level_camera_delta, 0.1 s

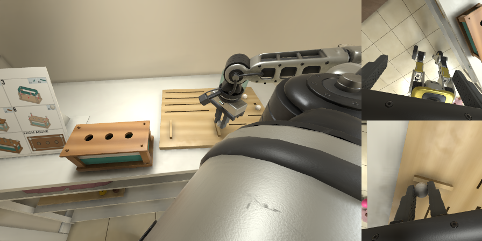R 145 393 342, 0 100 0, -54 0 84, 21. L -358 78 4, 0 100 0, 65 0 76, 110. Base. Head -49 48. Camera 1332, 0 74 67, 100 0 0

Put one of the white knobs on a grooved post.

R445485498500502500480 L500500500 B500500500
